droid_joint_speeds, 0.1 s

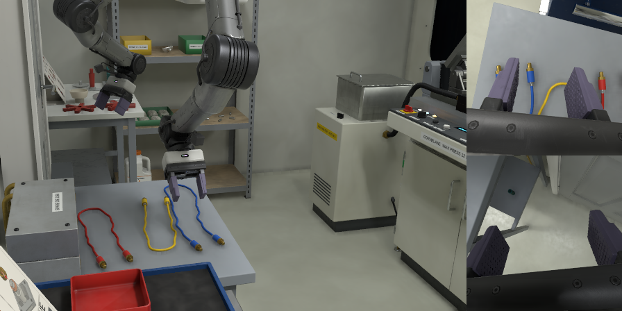R joints 61 -18 147 118 163 96 -171, 245 -277 195, 50 32 -81, 54 -84 1, 94. L joints 8 53 -86 108 8 -100 -8, 131 392 144, -2 70 -71, 100 3 0, 55. Torso joints 743. Base. Camera 424 1609 666, -30 -90 -32, -95 30 3

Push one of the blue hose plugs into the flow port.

[0.00, 0.00, 0.00, 0.00, 0.00, 0.00, 0.00, 0.00, -0.11, -0.31, 0.23, -0.69, 0.33, 0.31, 0.25, 0.41, 0.000, 0.000, 0.000, 0.00]
